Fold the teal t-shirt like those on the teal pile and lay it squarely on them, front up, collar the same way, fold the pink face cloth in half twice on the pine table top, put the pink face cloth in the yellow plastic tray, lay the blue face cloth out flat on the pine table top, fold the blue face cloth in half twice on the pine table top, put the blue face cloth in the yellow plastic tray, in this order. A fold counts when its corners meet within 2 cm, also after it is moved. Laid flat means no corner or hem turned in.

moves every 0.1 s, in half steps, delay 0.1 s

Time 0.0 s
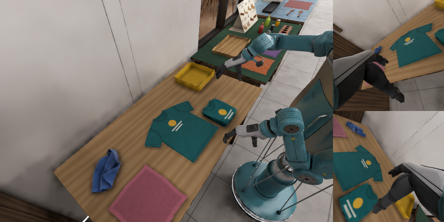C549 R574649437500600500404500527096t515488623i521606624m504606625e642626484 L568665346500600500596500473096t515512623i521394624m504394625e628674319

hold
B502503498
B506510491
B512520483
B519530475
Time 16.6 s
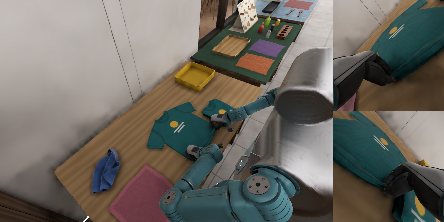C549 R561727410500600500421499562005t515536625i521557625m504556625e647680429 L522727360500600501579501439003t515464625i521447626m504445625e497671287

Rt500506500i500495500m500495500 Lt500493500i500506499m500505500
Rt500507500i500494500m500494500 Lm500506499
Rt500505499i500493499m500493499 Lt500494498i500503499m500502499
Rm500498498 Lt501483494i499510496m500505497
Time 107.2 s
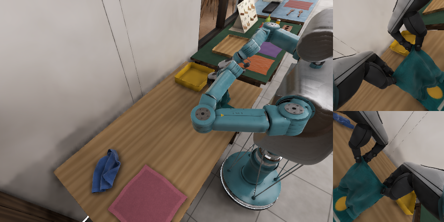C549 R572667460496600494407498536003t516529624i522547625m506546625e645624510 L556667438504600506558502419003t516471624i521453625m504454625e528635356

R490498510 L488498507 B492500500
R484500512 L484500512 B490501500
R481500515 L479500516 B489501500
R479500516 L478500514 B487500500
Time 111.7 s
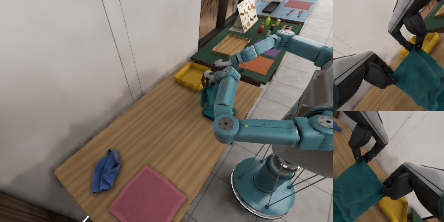C549 R563667467475596511410473534002t516529624i522547625m506546625e660629493 L546667446483596522556527421002t516470624i522452625m504454625e548639346

R482504516512502516500 L480504513512500516500
R484504515509502515500 L480504513511500514500
R484504512511500514500 L483504514511500514500
R485506514511500514500e499510498 L484504512511500514500
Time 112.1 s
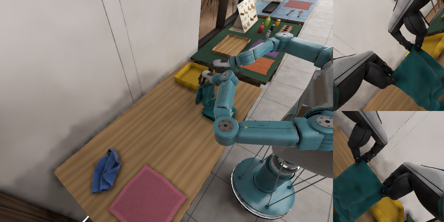C549 R558668471465592519414460532002t516530624i522548625m506547625e660632492 L541667449473592529552540424002t516470624i522452625m504454625e549642345

R484506512511500514500 L486508511511500514500
R486508511511500514500 L485510509511500514500
R487512510510500513500 L487512510510500513500e503514498
R487514510510500513500 L487514510510498513500e504514499
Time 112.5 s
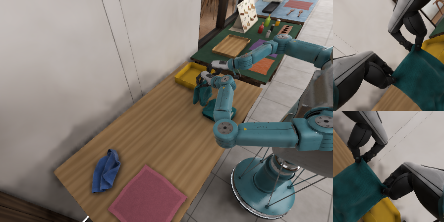C549 R555669473456586526418449528002t516530624i522547625m506547625e659635492 L538669452464586536548551428002t516469624i522452625m504453625e550646345

R487516510510502513500 L487514510511498511500
R489518511510502513500 L489518509511500511500
R490520510508500514500 L489520509510500513500
R490520510508500514500 L491520507510500513500
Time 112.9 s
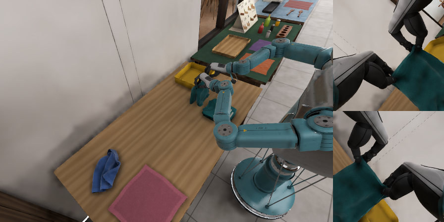C549 R552672476448579532424440525002t516530624i522547625m506547625e659641491 L535672454456579543543560433002t516469624i522452625m504453625e551650345

R492520506509500511500 L492518506509500511500
R495512504 L494512502
R498504501502500503500 L497506500502500503500
L500500500
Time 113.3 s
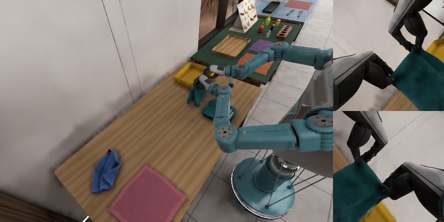C549 R550675477444574536428435522002t516530624i522548625m506547625e659646490 L533675455451574546539566436002t516469624i522452625m504453625e553655345

hold
hold
hold
hold
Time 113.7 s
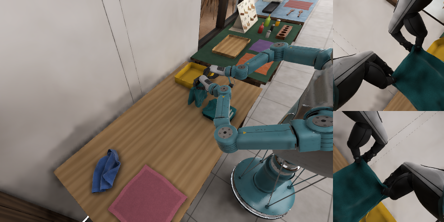C549 R550675477443574536428434522002t516530624i522548625m506547625e659646489 L533675455451574546539566436002t516469624i522452625m504453625e553655345

hold
hold
hold
hold
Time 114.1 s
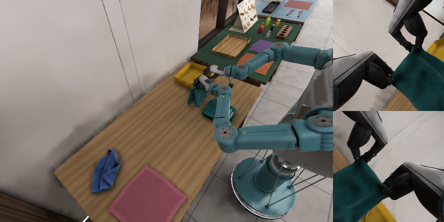C549 R550675477443574536428434522002t516530624i522548625m506547625e659646489 L533675455451574546539566436002t516469624i522452625m504453625e553655345

hold
R500512500 L500512500
R502524499 L502524499
R503528498 L503528498
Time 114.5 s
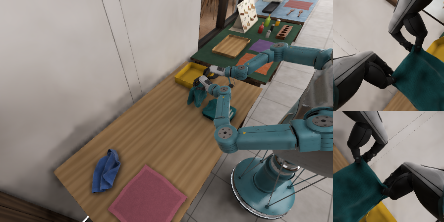C549 R550677477443574536428434522002t516530624i522548625m506547625e659647489 L533677455451574546539566436002t516469624i522452625m504453625e553655345

R505524496e502508499 L503524498
R505520496 L505522496
R506516498 L505518494
R511514494 L510512490
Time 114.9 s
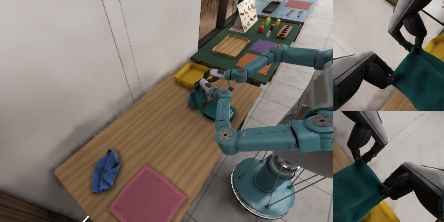C549 R551682476443574536428434522002t516530624i522547625m506547625e660649489 L534682455451574546539566436002t516469624i522452625m504453625e554659344

R516510488 L516510488e498500491
R524508482 L522508483
R530508479 L526506478
R531508478 L530508477
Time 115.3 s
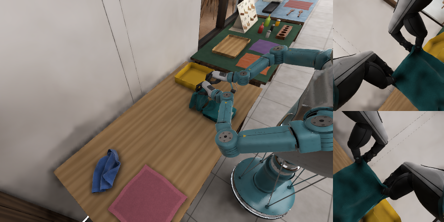C549 R555684473443574536428434522002t516530624i522548625m506547625e661651489 L538684452451574546539566436002t516469624i522452625m504453625e554660342

R530508477 L530506477
R528506478e510502503 L528508478
R527506479 L526508478
R525508480 L527506479
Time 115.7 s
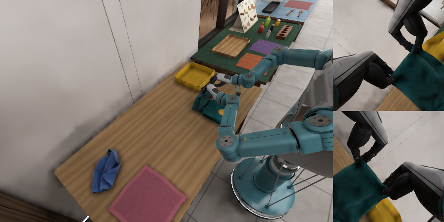C549 R561685468443574536428434522002t516530624i522548625m506547625e664653490 L544686447451574546539566436002t516469624i522452625m504453625e555662339

R527510479 L527508479
R528508481 L525508480
R527506479 L526508478e501506489
R525508480 L526508478e500504490
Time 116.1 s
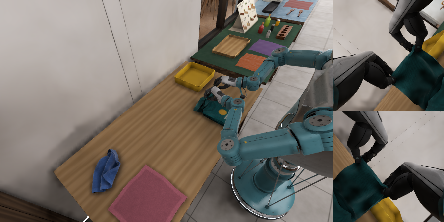C549 R567687464443574536428434522002t516530624i522548625m506547625e666655490 L550687442451574546539566436002t516469624i522452625m504453625e556665336

R525510480 L525508480
R525510483e506504501 L524510482
R525510483 L522510483
R522510483 L522510483
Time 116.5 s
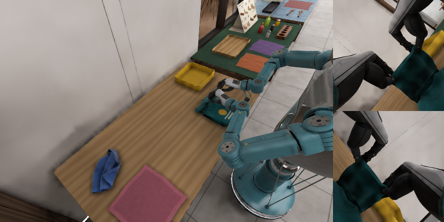C549 R572689460443574536428434522002t516530624i522547625m506547625e668657490 L556689438451574546539566436002t516469624i522452625m504453625e557666334

R521512484 L521512484
R519512485 L519514482
R519514485 L519514485
R519516485 L519514485
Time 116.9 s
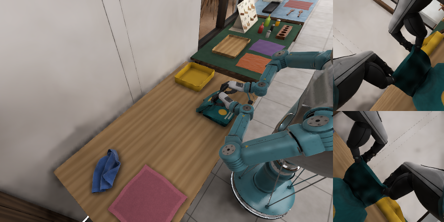C549 R577692456443574536428434522002t516530624i522547625m506547625e669660489 L560692435451574546539566436002t516469624i522452625m504453625e558669332

R519516485 L519514485
R519516485 L517516486
R517516486e502508496 L517516486e505506494
R516516488 L517516486e504504495
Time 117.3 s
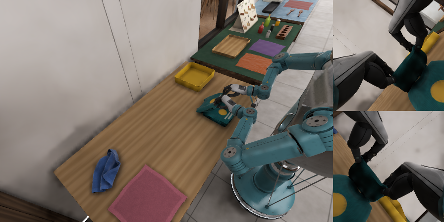C549 R581695453443574536428434522002t516530624i522547625m506547625e671663488 L564695432451574546539566436002t516469624i522452625m504453625e560671330

R516516488 L515516486
R519516488 L516518488
R517516489 L516516488
R514516489 L516516488
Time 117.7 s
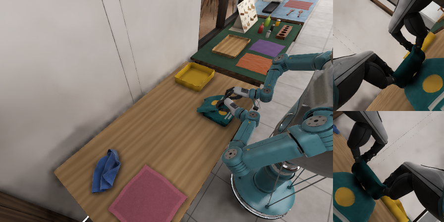C549 R584699451443574536428434522002t516530624i522547625m506547625e672665487 L567699429451574546539566436002t516469624i522452625m504453625e562673328

R516518488 L516516488
R514516489 L514516489
R514516489 L514516489
R514516489 L514518489
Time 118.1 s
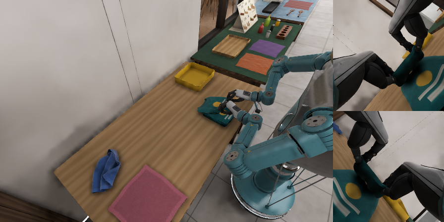C549 R587702448443574536428434522002t516530624i522547625m506547625e673668485 L571702426451574546539566436002t516469624i522452625m504453625e563675327

R514518489 L511518489
R513518490e501506494 L513518490
R511518491 L511516491
R508510497 L508510494
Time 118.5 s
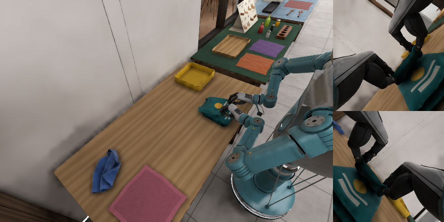C549 R590706446443574536428434522002t516530624i522547625m506547625e674670484 L574706424451574546539566436002t516469624i522452625m504453625e566677326

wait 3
R500500500
hold
hold
R506506495 L506506495
R514512492 L511512491
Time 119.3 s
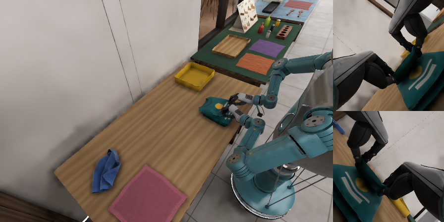C549 R591707446443574536428434522002t516530624i522547625m506547625e674671484 L574707424451574546539566436002t516469624i522452625m504453625e566678325

R517512489 L515514491
R515510491 L515512491e504504499
R514510492 L514512489e503504500
R512512493 L513510490
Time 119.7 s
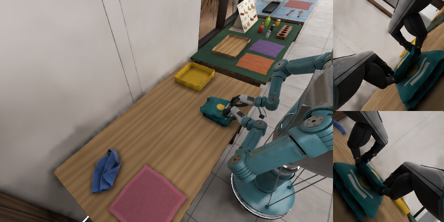C549 R594709444443574536428434522002t516530624i522547625m506547625e676673482 L577709422451574546539566436002t516469624i522452625m504453625e568679325

R512510493 L513510490
R511508491 L511508491
R511508491 L509508493
R511508491 L509508493
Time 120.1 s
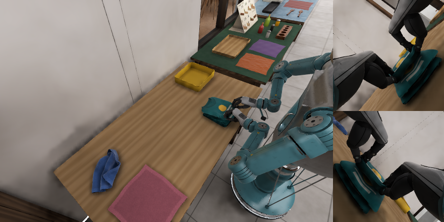C549 R596711442443574536428434522002t516530624i522547625m506547625e677675481 L580711420451574546539566436002t516469624i522452625m504453625e569681324

R509508493 L509508493
R508506494 L507506492
R506504498 L504504495
Re496496501
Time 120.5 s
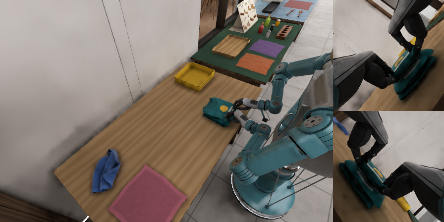C549 R598713440443574536428434522002t516530624i522547625m506547625e678676480 L582713419451574546539566436002t516469624i522452625m504453625e570682323

hold
R500500500
hold
hold
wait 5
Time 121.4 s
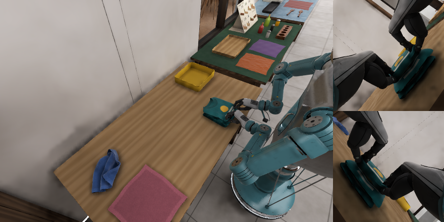C549 R599713440443574536428434522002t516530624i522547625m506547625e677676480 L582713418451574546539566436002t516469624i522452625m504453625e570682323

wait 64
Rt502528490i497483491m499492495 Lt502472489i497518491m501508495
Rt501517495i499495497m499502498 Lt501483495i499506497m501498498
Rt500501499i500514501m500514500 L502500499t500499499i500488500m500484500
Rt499492500i500520500m500522501 Lt499507501i499482501m501482501
Rt499490501i499519500m501518500 Lt499510501i499480500m501486500
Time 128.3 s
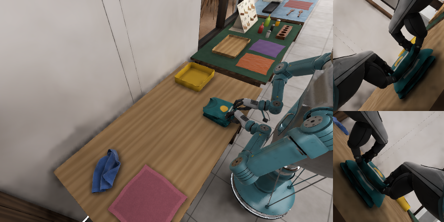C549 R599713440443574536428434522004t516533624i522552625m504552625e677676480 L582713418451574546539566436005t516467624i522448626m503448625e570682323

Rt499491501i499513499m500512500 Lt499509501i499485499m501488500
Rt500497501i499504500m501504500 Lt500503500i500495499m501493500
hold
Lm500499500
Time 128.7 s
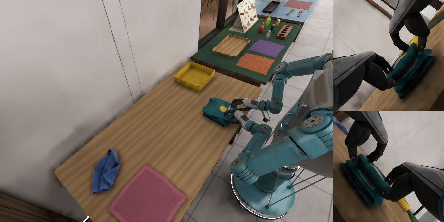C549 R599713440443574536428434522032t515523624i521571625m504570625e677676481 L582713418451574546539566436032t515477624i521428625m504431625e570682323

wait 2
R502500499
L502500499
R503500498 L503500498
R503500498 L503500498
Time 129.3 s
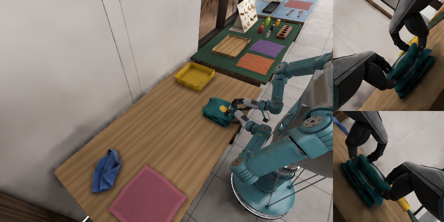C549 R599713440443574536428434522032t515523625i521570625m504570625e677676480 L582713418451574546539566436032t515476624i521430625m504430625e570682323

R503500498 L503500498
R505500496 L505500496499500498500
R509500493499500498500 L508498494
R513498490496500495500 L511496491498500497500
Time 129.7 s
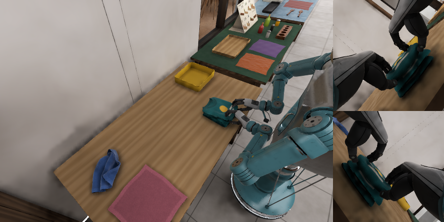C549 R600713439443574536428434522032t515523625i521570625m504570625e677676480 L583713417451574546539565435032t515476624i521430625m504430625e571682322

R516494488495500494500 L516494488495500494500
R514492489494500492500 L516492488494500492500
R513490490493500491500 L511490491493500491500
R509488495493500488500 L505488494490500487500
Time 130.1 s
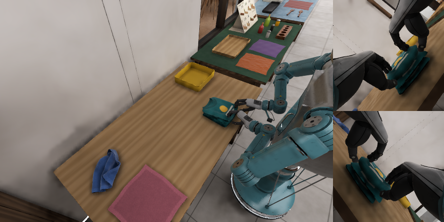C549 R603712437447578533425439525032t515523625i521570625m504570625e678676480 L586712415455578543542561433032t515476624i521430625m504430625e571682321

R504484502491498485500 L498484494486502485500e481482502
R501480512487496480500 L491480495484504482500e471474502
R504476518485496474500e501458534 L484476492480504480500e466466499
R507472522483494472500e504450538 L480472488477506477500e465460497
